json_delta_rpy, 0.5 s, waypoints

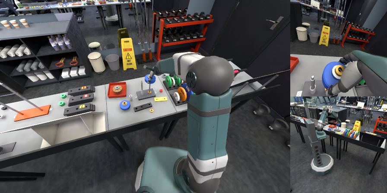R 621 267 979, -4 36 -93, 99 -8 -7, 81, tips 14 -1 125, 21 94 126, 4 96 126. Base. Head 11 53. Camera 13 188 1543, 60 12 -79, 19 -98 0

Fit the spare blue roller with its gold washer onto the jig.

{"arm": {"position": {"x": -0.3, "y": 0.3, "z": -70.5}, "grip": 0.69, "thumb": {"thumb_x": 1.6, "thumb_y": 22.5, "thumb_z": 1.0}, "index": {"index_x": -0.7, "index_y": -15.6, "index_z": 0.9}, "middle": {"middle_x": 0.1, "middle_y": -8.1, "middle_z": -0.2}}, "base": {"forward": -0.1, "left": 0.0, "turn_left": 0.0}}
